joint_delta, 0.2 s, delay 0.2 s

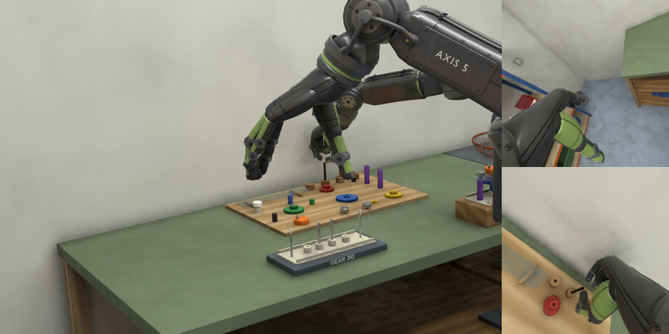R joints 80 60 -93 47 75 -45 33, 584 -619 924, 0 0 -100, 81 -59 1, 9, tips 18 30 107, 17 65 108, 6 43 74, -10 40 66, -22 39 59. L joints 60 112 -28 110 109 -81 9, 313 474 1224, 0 0 -100, -100 0 0, 96, tips 15 12 123, 21 -106 124, 4 -106 125, -13 -107 122, -28 -104 102. Torso joints 449. Base. Camera 6 1472 1517, 34 -90 -26, -94 -34 -6

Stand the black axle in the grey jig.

R487488477482517531503501t500500500i501500500m500501500l500500500 L502501496502500503500500 T501 B500500500
